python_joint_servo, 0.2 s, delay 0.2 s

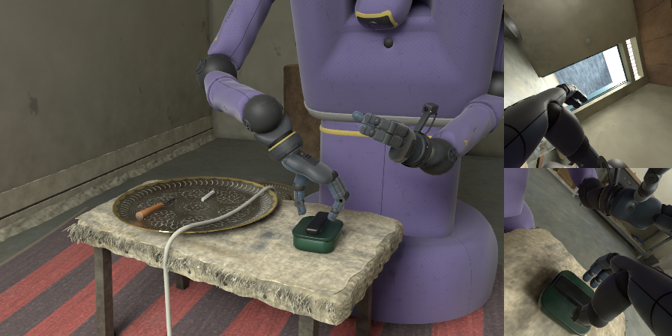R joints 46 25 -49 92 60 -61 -53, 510 -80 368, -1 2 -100, 3 100 2, 43, tips 17 11 106, 26 70 107, 7 70 107. L joints 11 -2 -24 90 -25 35 117, 518 -7 540, 26 -89 38, -95 -30 -6, 83, tips 17 19 100, 26 -100 102, 7 -100 102. Torso joints 15. Camera 1345 117 688, -90 -35 -27, -36 93 -1
right.servo_j([0.806, 0.444, -0.855, 1.605, 1.051, -1.059, -0.927])
right.gripper.move(0.043)
right.move_thumb(0.017, 0.011, 0.106)
right.move_index(0.026, 0.070, 0.107)
right.move_middle(0.007, 0.070, 0.107)
left.servo_j([0.194, -0.039, -0.413, 1.573, -0.431, 0.611, 2.049])
left.gripper.move(0.083)
left.move_thumb(0.017, 0.019, 0.100)
left.move_index(0.026, -0.100, 0.102)
left.move_middle(0.007, -0.100, 0.102)
torso.move(0.015)

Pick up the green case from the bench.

right.servo_j([0.796, 0.421, -0.864, 1.529, 1.058, -1.015, -0.985])
right.move_thumb(0.017, 0.010, 0.106)
right.move_middle(0.007, 0.070, 0.106)
left.move_middle(0.007, -0.099, 0.102)
